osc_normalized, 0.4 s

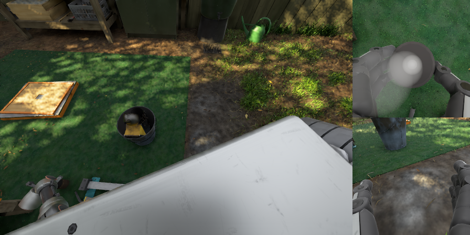R 192 -469 191, 75 63 -22, 64 -77 -3, 126, tips 0 -75 145, 23 74 147, 0 74 147, -23 74 147. L 444 709 95, 45 33 -83, 58 -81 0, 59, tips 0 40 145, 23 -33 146, 0 -37 147, -23 -32 146. Camera 113 -25 996, 48 -19 -85, -37 -93 0

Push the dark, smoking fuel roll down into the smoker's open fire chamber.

[0.000, 0.000, 0.000, 0.000, 0.000, 0.000, -1.00, 0.000, 0.000, 0.000, 0.000, 0.000, 0.000, 0.000, 0.000, 0.000, 0.000, 0.000, 0.000, 0.021, -0.050, 0.133, 0.000, 0.001, -0.111, 0.29, 0.000, 0.041, 0.011, 0.000, -0.024, 0.007, 0.000, -0.022, 0.012, 0.000, -0.029, 0.007]
